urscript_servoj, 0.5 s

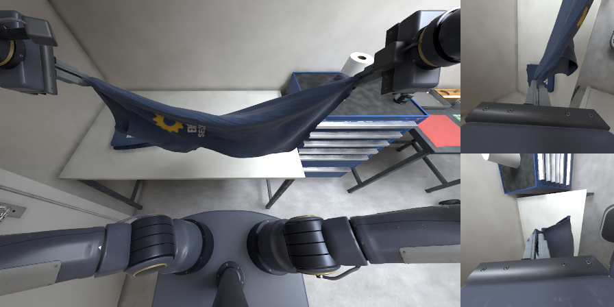R joints 85 32 145 88 -62 103 -57, 369 -299 1385, 62 0 -78, -78 0 -62, 5. L joints -70 -27 -31 86 -50 92 -71, 370 340 1384, 62 0 -79, -79 0 -62, 3. Torso joints 587. Base. Head 0 57. Camera 37 0 1587, 54 0 -84, 0 -100 0
servoj([1.4859, 0.5498, 2.5371, 1.5441, -1.0862, 1.7893, -0.9945]) # right
rq_move(244) # right
servoj([-1.2249, -0.4759, -0.5383, 1.4960, -0.8784, 1.5970, -1.2424]) # left
rq_move(248) # left
set_torso([0.587])
set_base([0.000, 0.000, 0.0000])
set_head([0.0001, 0.9993])

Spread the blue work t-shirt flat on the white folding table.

servoj([1.4842, 0.5462, 2.5344, 1.5382, -1.0815, 1.7950, -0.9966]) # right
rq_move(255) # right
servoj([-1.2245, -0.4769, -0.5364, 1.4954, -0.8784, 1.5987, -1.2424]) # left
rq_move(243) # left
set_base([-0.014, 0.000, 0.0000])
